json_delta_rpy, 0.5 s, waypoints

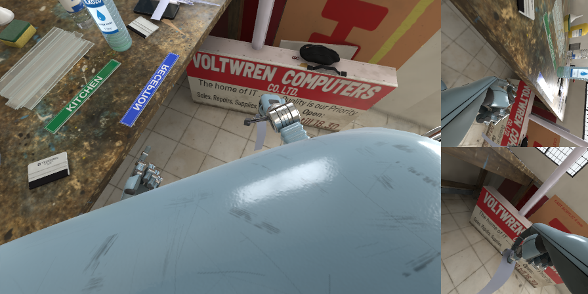R 384 -305 755, -16 7 -99, 89 -42 -17, 0, tips 19 82 126, 21 97 127, 7 72 71, -10 65 58, -22 63 51. L 293 99 910, 54 -80 26, -62 -16 77, 0, tips 34 -119 86, 32 -167 127, 6 -63 69, -9 -58 63, -21 -58 57. Head -20 69. Camera 79 -19 1412, 34 -13 -93, -34 -94 0

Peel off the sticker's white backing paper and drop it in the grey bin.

{"right": {"position": {"x": 0.1, "y": -0.1, "z": 0.8}, "rotation": {"roll": 0.0, "pitch": -0.1, "yaw": 0.0}, "thumb": {"thumb_x": -1.5, "thumb_y": 14.7, "thumb_z": -6.5}, "index": {"index_x": -0.2, "index_y": -16.7, "index_z": -5.6}, "middle": {"middle_x": 0.8, "middle_y": -1.2, "middle_z": -3.3}, "ring": {"ring_x": -0.3, "ring_y": 0.1, "ring_z": 0.5}, "little": {"little_x": 0.6, "little_y": 0.0, "little_z": -0.3}}, "left": {"position": {"x": 0.2, "y": 0.0, "z": 0.7}, "rotation": {"roll": 0.0, "pitch": -0.1, "yaw": 0.0}, "thumb": {"thumb_x": 0.0, "thumb_y": 0.1, "thumb_z": 0.0}, "index": {"index_x": 0.1, "index_y": -0.1, "index_z": 0.8}, "middle": {"middle_x": 0.0, "middle_y": 0.3, "middle_z": 0.3}, "ring": {"ring_x": -0.2, "ring_y": -0.1, "ring_z": 0.0}, "little": {"little_x": 0.5, "little_y": 0.0, "little_z": 0.4}}}
